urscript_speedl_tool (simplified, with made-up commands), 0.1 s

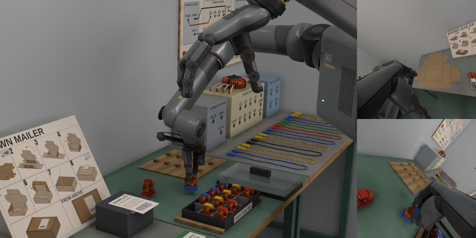R 45 615 1598, 1 100 5, 19 -5 98, 15, tips 16 30 123, 25 62 125, 6 62 125, -13 40 61. L 72 184 871, 0 100 0, 99 0 14, 96, tips 17 13 122, 29 -106 123, 6 -107 125, -18 -107 121. Base. Camera 687, 0 27 96, 100 -1 0

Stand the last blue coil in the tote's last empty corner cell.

right: speedl(in_tool([-0.008, -0.048, -0.207, 0.00, 0.03, -0.41]), a=5)
right: rq_move(255)
right: set_thumb([0.000, 0.000, 0.000])
right: set_index([0.000, 0.000, 0.000])
right: set_middle([0.000, 0.000, 0.000])
right: set_ring([0.000, 0.000, 0.000])
left: speedl(in_tool([0.000, 0.000, 0.000, 0.00, 0.00, 0.00]), a=5)
left: rq_move(0)
left: set_thumb([0.000, 0.000, 0.000])
left: set_index([0.000, 0.000, 0.000])
left: set_middle([0.000, 0.000, 0.000])
left: set_ring([0.000, 0.000, 0.000])
set_base([0.000, 0.000, 0.00])
